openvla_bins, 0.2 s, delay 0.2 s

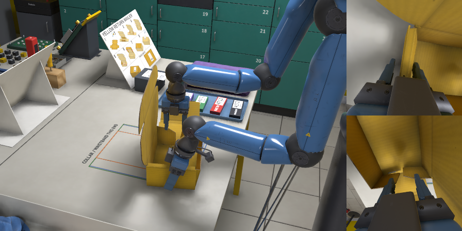R 8 40 1468, -1 83 55, -99 -9 11, 54. L -10 213 1303, -33 79 52, 12 -51 85, 49. Base. Camera 877, 2 -86 -51

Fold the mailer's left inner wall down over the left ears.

128 128 128 128 128 128 152 127 127 127 128 128 127 29 128 128 128
